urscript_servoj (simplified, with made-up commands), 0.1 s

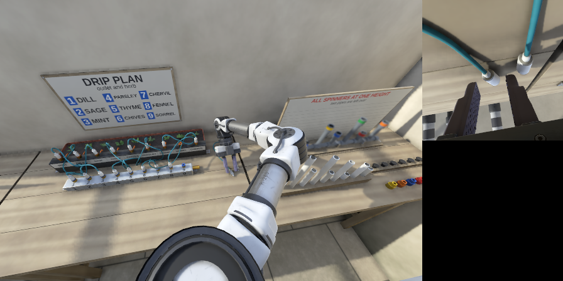R joints 50 92 -118 78 -68 107 -163, 642 -171 25, -71 -8 -70, 11 -99 0, 32. Torso joints 666. Base. Head -9 46. Camera 249 -12 658, 68 -11 -72, -15 -99 0
servoj([0.8812, 1.6007, -2.0634, 1.3597, -1.1837, 1.8606, -2.8426])
rq_move(181)
set_torso([0.666])
set_base([0.000, 0.000, 0.0000])
set_head([-0.1551, 0.8092])

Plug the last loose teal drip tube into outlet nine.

servoj([0.8756, 1.5827, -2.0723, 1.3466, -1.1978, 1.8474, -2.8472])
